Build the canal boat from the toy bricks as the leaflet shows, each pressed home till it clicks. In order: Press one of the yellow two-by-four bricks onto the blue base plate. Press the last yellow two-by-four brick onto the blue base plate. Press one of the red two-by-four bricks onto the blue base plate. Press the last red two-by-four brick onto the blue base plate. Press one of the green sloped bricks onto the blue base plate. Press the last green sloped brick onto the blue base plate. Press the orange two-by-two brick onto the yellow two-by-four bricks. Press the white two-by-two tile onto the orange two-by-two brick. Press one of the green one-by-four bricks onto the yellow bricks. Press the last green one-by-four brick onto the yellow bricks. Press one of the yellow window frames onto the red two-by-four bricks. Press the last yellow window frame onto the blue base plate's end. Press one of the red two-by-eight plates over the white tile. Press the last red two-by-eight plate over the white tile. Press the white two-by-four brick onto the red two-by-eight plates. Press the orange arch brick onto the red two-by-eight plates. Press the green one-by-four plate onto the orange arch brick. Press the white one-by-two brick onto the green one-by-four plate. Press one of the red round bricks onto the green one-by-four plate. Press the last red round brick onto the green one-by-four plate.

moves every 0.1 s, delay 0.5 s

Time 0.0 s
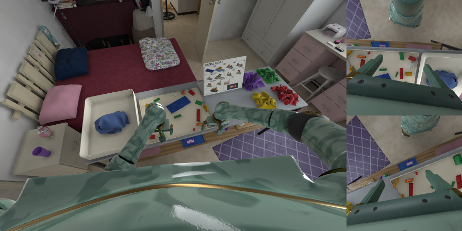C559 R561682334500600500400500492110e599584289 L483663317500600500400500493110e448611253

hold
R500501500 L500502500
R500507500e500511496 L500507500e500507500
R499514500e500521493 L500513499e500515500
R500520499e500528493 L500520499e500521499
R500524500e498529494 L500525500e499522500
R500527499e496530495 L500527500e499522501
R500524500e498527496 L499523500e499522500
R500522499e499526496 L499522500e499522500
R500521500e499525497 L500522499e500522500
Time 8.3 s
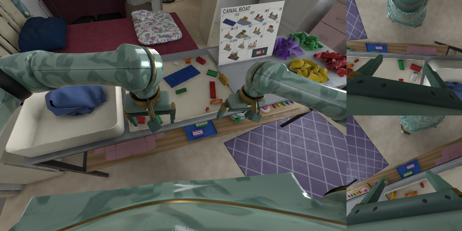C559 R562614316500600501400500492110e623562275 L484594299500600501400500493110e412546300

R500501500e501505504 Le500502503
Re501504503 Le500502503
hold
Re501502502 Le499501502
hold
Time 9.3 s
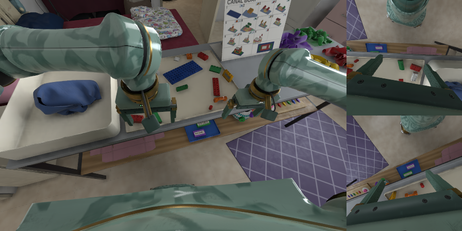C559 R563603311500600501400500492110e625556275 L485583294500600501400500493110e413536300

B500500502
B502498509
B505495521
B509491535
B512488546
B515486557
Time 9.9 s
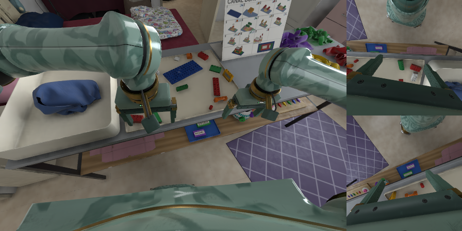C559 R563603311500600501400500492110e625556274 L485583294500600501400500493110e413536300

B517485565
B519483572
B520482576
B521482579
B521482579
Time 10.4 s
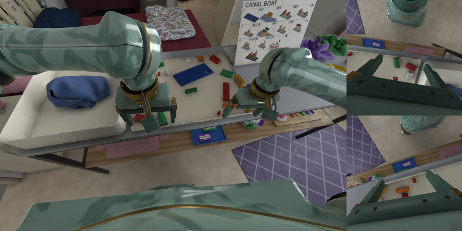C559 R563603311500600501400500492110e625556275 L485583294500600501400500493110e413536300

B520482577
B518483572
B516485565
B514486556
B512489547
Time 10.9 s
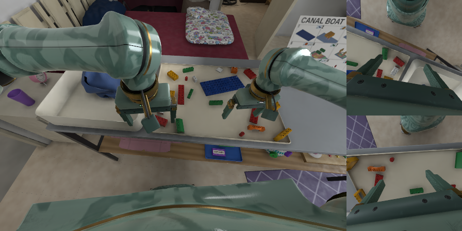C559 R563603311500600501400500492110e626556270 L485583294500600501400500493110e414536302

B509492535
B506495522
B502497509
hold
hold
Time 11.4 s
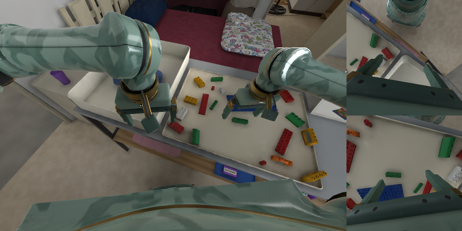C559 R563603311500600500400500492110e625556274 L485583294500600500400500493110e413536300

hold
hold
hold
hold
R495502515500498500460 L487500499
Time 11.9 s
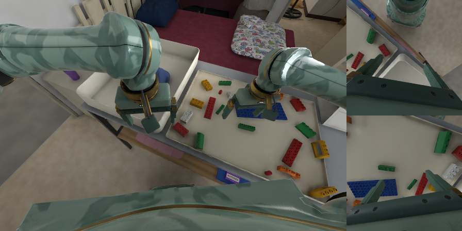C559 R563603311500600501400500492110e625556275 L485583294500600501400500493110e413536300

R491504531500496500460 L474500499
R486506544500494500460 L461500500
R484507551500493500477 L455500499e455506475
R484507554500492500500 L452499499e455507470
R484507555501492499500 L453500499e458506468
R484507555501492499500 L458500499e463504468
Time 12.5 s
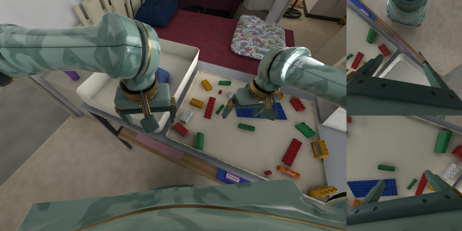C559 R562603313500600501400500491093e624557276 L483583294499600501400500493110e411536300

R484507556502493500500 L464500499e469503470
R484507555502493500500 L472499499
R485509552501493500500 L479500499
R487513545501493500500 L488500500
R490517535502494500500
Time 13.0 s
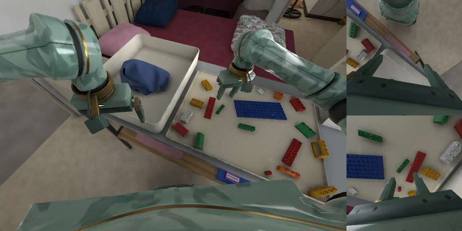C559 R555607339500600499402500479047e608563291 L460583294500600501400500493110e389539286

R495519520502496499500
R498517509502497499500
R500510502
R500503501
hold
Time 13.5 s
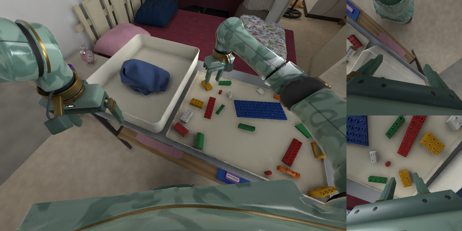C559 R546613368499600498406499466047e580565306 L447583294500600500400500493110e378540274

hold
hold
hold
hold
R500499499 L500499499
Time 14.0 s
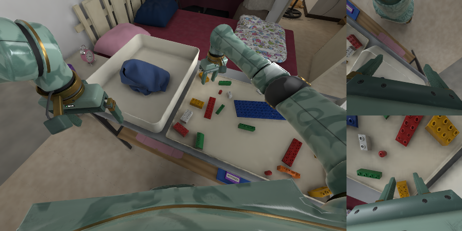C559 R545619372500600500407500462047e576566306 L447583294500600500400500493110e378540275

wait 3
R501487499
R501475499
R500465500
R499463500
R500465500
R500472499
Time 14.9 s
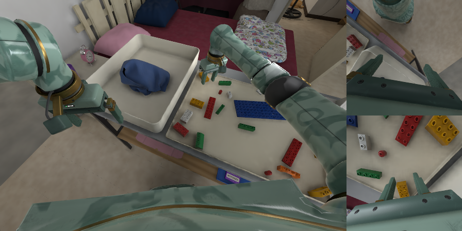C559 R545619372500600500407500462047e576566306 L447583294500600500400500493110e378539275

R501484499
hold
hold
hold
B500500501
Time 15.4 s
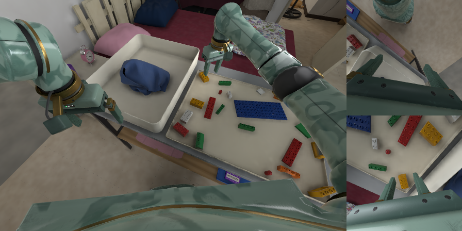C559 R545601372500600501407500462047e579558308 L447583294500600500400500493110e378539275

B501502511
B502505528
R498499500 L499500499 B503508545
B503509552
R499498499500500500500 B503508549
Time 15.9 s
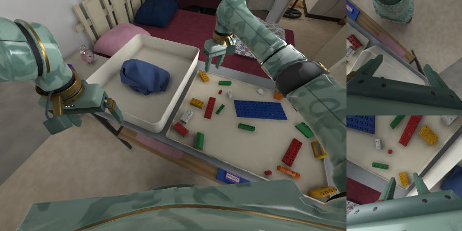C559 R546599371500600500407500462047e579557309 L447583294500600500400500493110e378539275

B502506536
B501503517
hold
hold
hold
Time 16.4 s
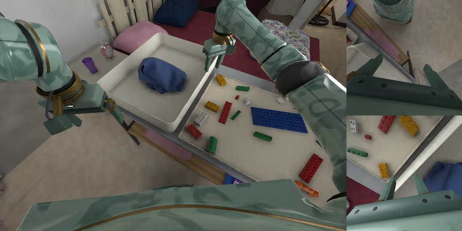C559 R545599372500600500407500462047e582557307 L447583294500600500400500493110e380539277

hold
hold
hold
R513500501500502500500
R527500502500503500500
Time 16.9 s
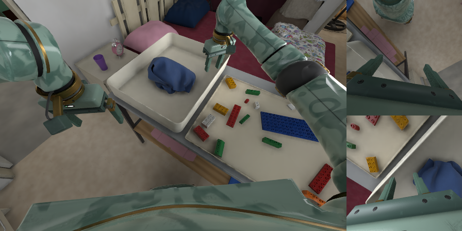C559 R545599371500600500407500462047e579557309 L447583294500600500400500493110e378539275

R540500504500504500500
R547501505500505500500
R549504505500506500500
R547510504500506500500
R538521503500506500500
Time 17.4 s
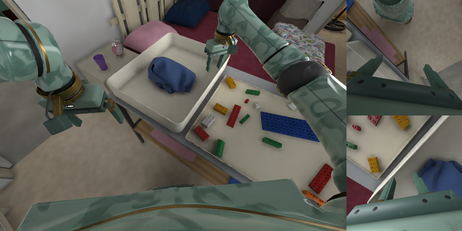C559 R551599372500600500407500464047e582557308 L447583294500600500400500493110e378539275

R527531503500505500500
R516534502500504500500
R507530501501504499500
R502524499501503499500
R500517499501502500500
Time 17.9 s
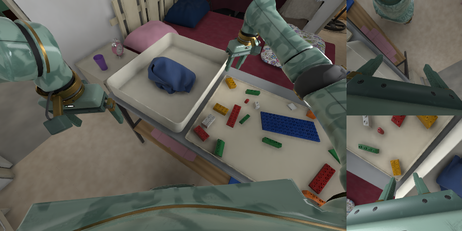C559 R574603374500600500403500474047e591558305 L447583294500600500400500493110e378539275

R500508500
R500502500
hold
hold
hold
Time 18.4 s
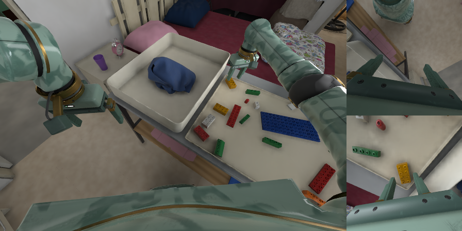C559 R579617375500600500402500480047e590562303 L447583294500600500400500493110e378539275

R500508500
R500515500
R500514500
R500508500
hold
R500500499
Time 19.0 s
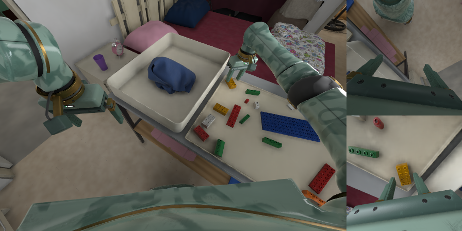C559 R579619375500600500402500480047e590563303 L447583294500600500400500493110e378539275

hold
R500499499500500500475
R500499500
hold
hold
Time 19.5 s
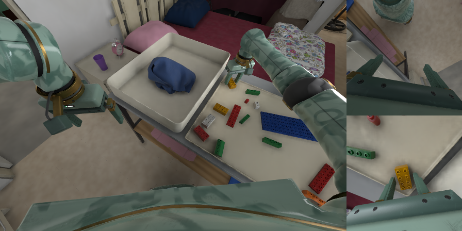C559 R579624375500600500402500480047e588565303 L447583294500600500400500493110e378539275

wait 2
R501485497500502500500
R505471493500504500500
R515469481500506500500
R524477467499507500500
R531487458499508500500
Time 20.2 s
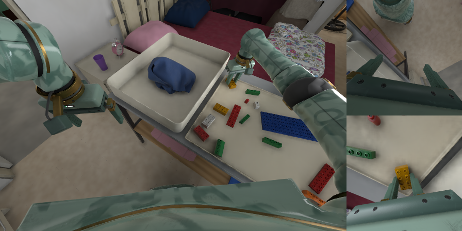C559 R579624375500600500402500480031e588565303 L447583294500600500400500493110e378539275

R533495455499509501500
R533499454499509501500
R533500454499509500500
R534499454499508500500
R534499454499508501500
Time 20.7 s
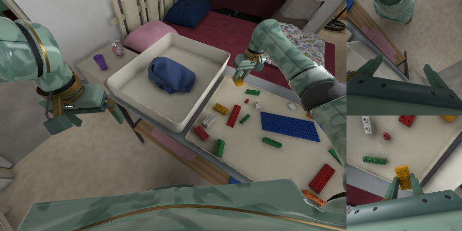C559 R584613368500600501401501488031e600564297 L447583294500600500400500493110e378539275

R534500454499509501500
R533500454499509500500
R533500454499509500500
R532500456500508500500
R528505462500507500500
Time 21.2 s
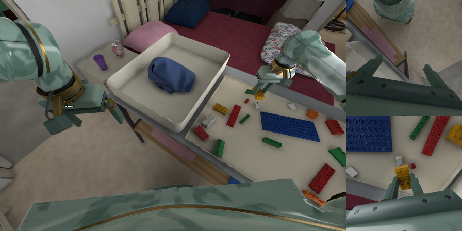C559 R601612345501600501400501503031e623561275 L447583294500600500400500493110e378539275

R522510470500506500500
R514514482499505500500
R507514491
R502509497500501500500
hold
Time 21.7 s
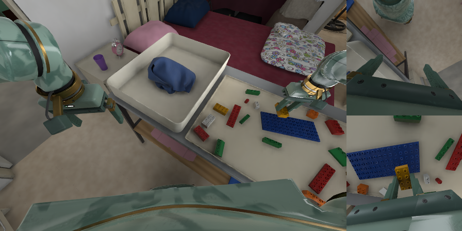C559 R619613320500600501402500520031e637540250 L447583294500600500400500493110e378539275

hold
hold
hold
R500505499
R500509499501500500500
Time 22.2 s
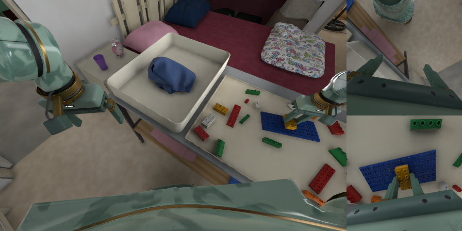C559 R624619313500600500403500525031e638536247 L447583294500600500400500493110e378539275

R501508499
R500504499
hold
hold
R500501500
hold
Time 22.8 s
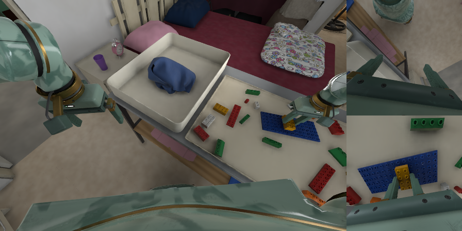C559 R624621313500600500403500525031e638537247 L447583294500600500400500493110e378539275

hold
R500500501
R500501501
R500504501
R500507500
